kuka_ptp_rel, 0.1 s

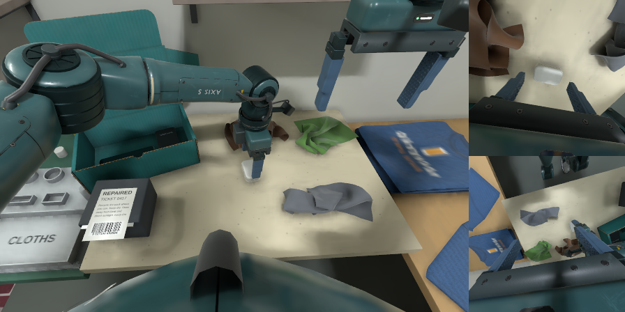R joints 129 50 -102 114 -60 97 -117, 366 -198 316, 0 0 -100, 0 100 0, 110. L joints 92 -4 -109 65 -80 74 -13, 489 -67 56, 0 1 -100, -99 -17 0, 84. Torso joints 429. Base. Head -3 48. Camera 108 -4 495, 67 -4 -74, -5 -100 0

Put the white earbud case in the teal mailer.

L: PTP_REL {A1 -0.87, A2 -0.42, A3 -0.37, A4 -0.76, A5 -0.41, A6 -0.55, A7 -0.17}
